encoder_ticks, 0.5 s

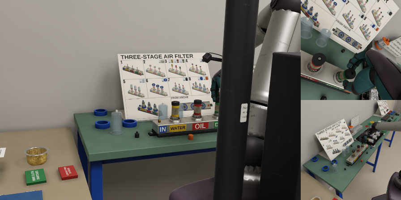R joints 76 20 54 98 -14 34 -7, 510 -237 118, -3 -1 -100, 97 -24 -2, 33, tips 15 23 124, 23 71 125, 7 71 125, -10 40 66, -21 39 60. Torso joints 584. Base. Camera -508 520 409, 88 -41 -23, -41 -91 2
2917,2281,2658,3167,1894,2439,1965,33,15,23,124,23,71,125,7,71,125,-10,40,66,-21,39,60,584,0,0,2048

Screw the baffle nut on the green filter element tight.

2938,2641,2895,2869,1880,2911,1227,33,15,23,124,23,70,125,7,71,125,-10,40,65,-21,39,60,585,0,0,2048
